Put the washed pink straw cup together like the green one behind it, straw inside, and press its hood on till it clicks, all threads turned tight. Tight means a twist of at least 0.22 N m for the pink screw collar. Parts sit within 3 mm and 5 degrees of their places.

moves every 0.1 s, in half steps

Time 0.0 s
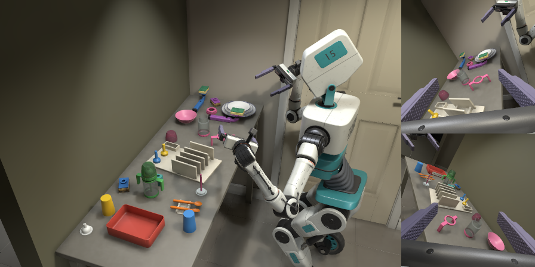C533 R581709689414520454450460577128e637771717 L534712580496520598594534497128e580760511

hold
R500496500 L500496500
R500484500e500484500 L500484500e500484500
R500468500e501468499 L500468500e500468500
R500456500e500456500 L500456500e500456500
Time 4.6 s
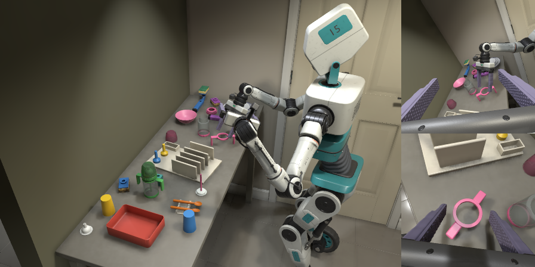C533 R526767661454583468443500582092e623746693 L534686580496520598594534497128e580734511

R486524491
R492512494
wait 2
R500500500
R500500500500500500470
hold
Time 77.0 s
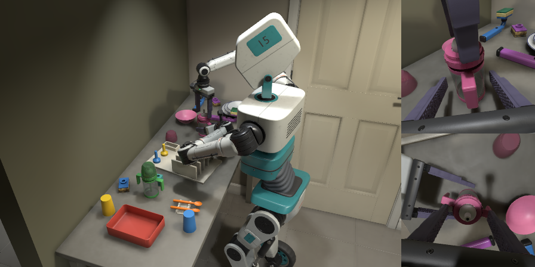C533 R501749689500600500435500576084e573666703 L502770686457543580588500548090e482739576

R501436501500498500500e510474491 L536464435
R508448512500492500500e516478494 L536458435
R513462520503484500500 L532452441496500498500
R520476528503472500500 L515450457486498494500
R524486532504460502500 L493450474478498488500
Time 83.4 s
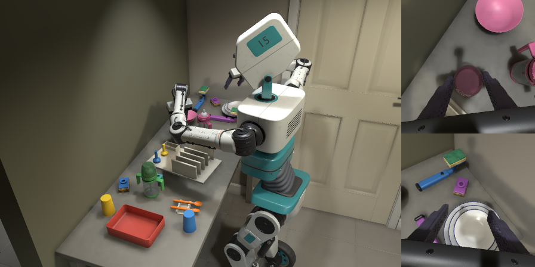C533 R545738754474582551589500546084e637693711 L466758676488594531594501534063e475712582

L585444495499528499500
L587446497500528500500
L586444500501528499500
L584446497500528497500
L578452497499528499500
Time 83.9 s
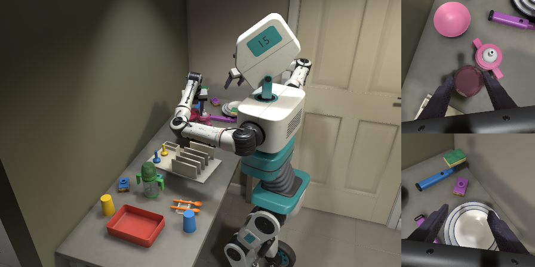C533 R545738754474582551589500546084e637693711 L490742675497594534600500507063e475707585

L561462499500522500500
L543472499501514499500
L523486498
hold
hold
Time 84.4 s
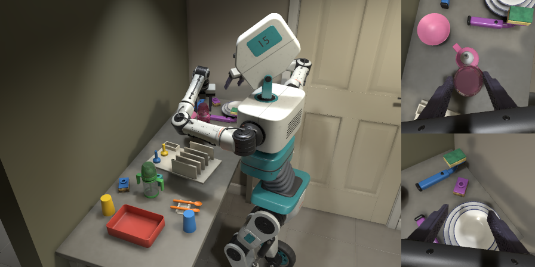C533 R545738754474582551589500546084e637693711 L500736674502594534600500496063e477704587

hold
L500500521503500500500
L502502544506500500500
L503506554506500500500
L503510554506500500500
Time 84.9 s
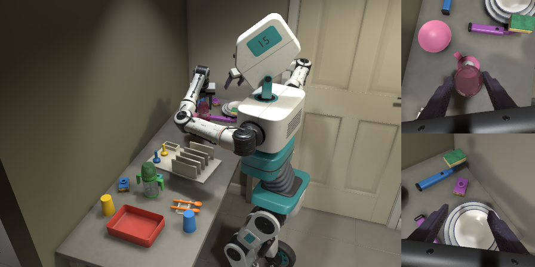C533 R545738754474582551589500546084e637693711 L500737681502593536600500496063e480704591

L504516543508500500500
L503524527513500499500
L501530513516500499500
L499532501516500499500
L500530497513500499500
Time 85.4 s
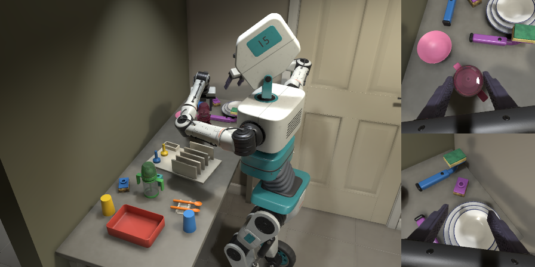C533 R545738754474582551589500546084e637693711 L501744689502588547600500496064e480711590

L500526497507500499505
L500516500503500500500
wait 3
L500500500500500500504
hold
hold
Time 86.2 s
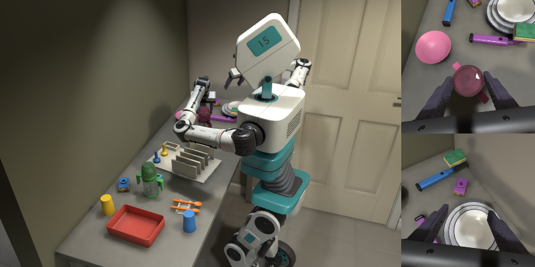C533 R545738754474582551589500546084e637693711 L501747689502586550600500496066e479714587

L500500506
L499502511499500501500
L500504508493500501500
L498506504487500501500
L500510503479500500500
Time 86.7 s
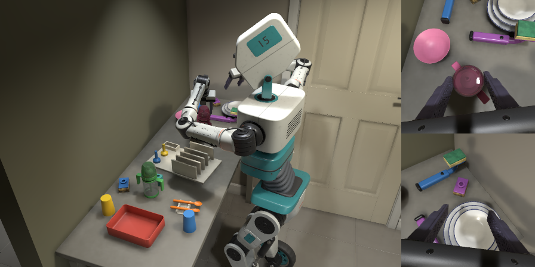C533 R545738754474582551589500546084e637693711 L501748690502589545600500495066e481712591

L500512503474500502500
L501508501484500501500
hold
hold
hold
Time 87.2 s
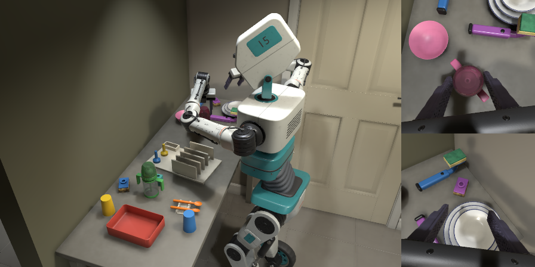C533 R545738754474582551589500546084e637693711 L501750691502594535600500495066e486708597

hold
L500506500499500501490
L500510500
L500518500500500500500
L500526500
L500536500
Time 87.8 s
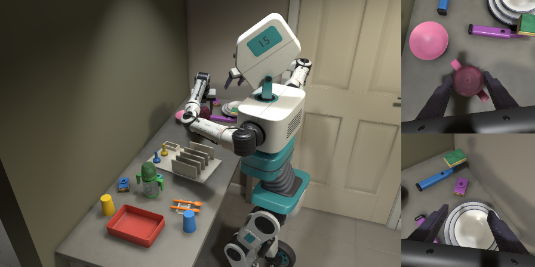C533 R545738753474582551589500546084e637693711 L501750691501593536600500495066e486708596

L499542499
L499542499
hold
hold
L499522499
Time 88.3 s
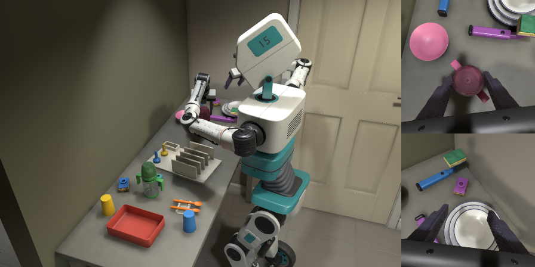C533 R546738753474582551589500546084e637693711 L501750691502593537600500495066e485709596

L499504499
L500492500
L500484500
R500498500 L501484499
L500492500
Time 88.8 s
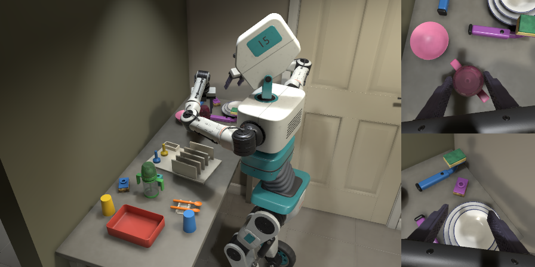C533 R545738754474582551589500546084e637693711 L501748691501594534600500495066e486707597

hold
hold
hold
L500504500
L500510500
L500512500
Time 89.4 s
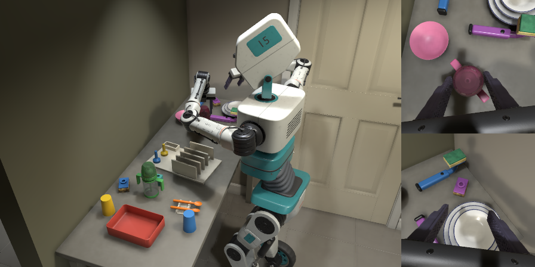C533 R545738754474582551589500546084e637693711 L501749691502594534600500495066e486707597

L500510500
L500506500
hold
hold
L500502500500500500520
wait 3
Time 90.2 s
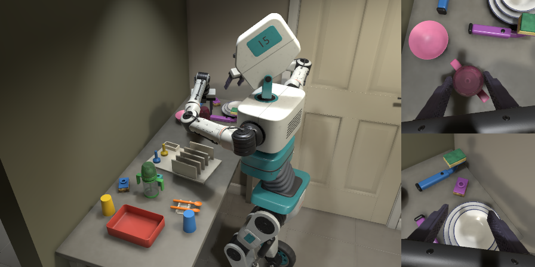C533 R545738754474582551589500546084e637693711 L501750691502594535600500495070e486708597

hold
hold
L500486500
L500460500
L501438499
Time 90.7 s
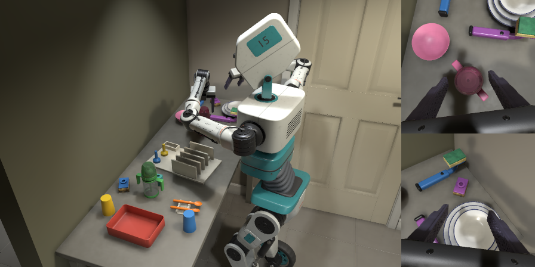C533 R545739754474582551589500546084e637693711 L501744691502594535600500495086e486706597

L499426496500498500500
L490426480504488502500
L480436451514476503500e451484452
L469448431521466505500
L465462421524462505500
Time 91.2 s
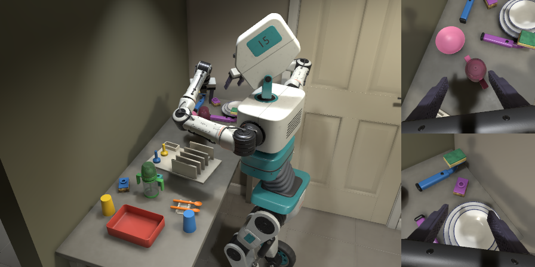C533 R545738754474582551589500547084e637693711 L496727679490589545599503516086e478700589

L469474428524466503500
L476482446520472501500
L483490467513480499500
L494498487506490500500
L500502497
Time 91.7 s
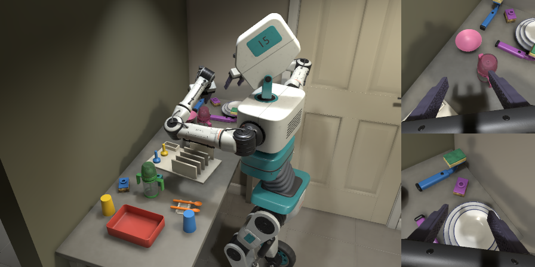C533 R545738754474582551589500546084e637693711 L491723669480582554594500534086e470704576

hold
hold
hold
hold
hold
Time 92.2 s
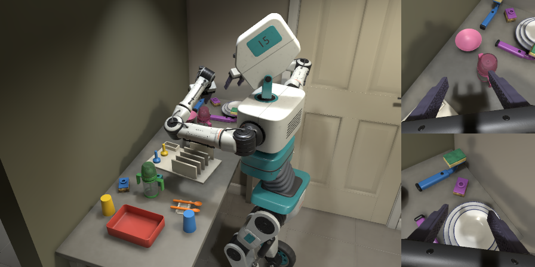C533 R545739754474582551589500546084e637693711 L491723669480582554594500534086e470704576

hold
hold
hold
hold
hold
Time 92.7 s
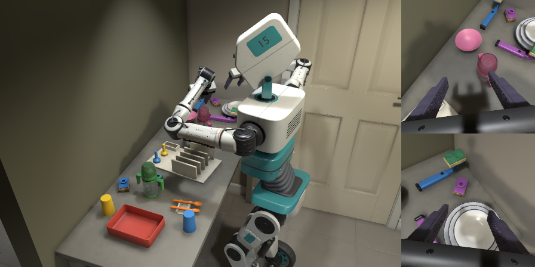C533 R545739754474582551589500546084e637693711 L491723669480582554594500534086e470704576

done
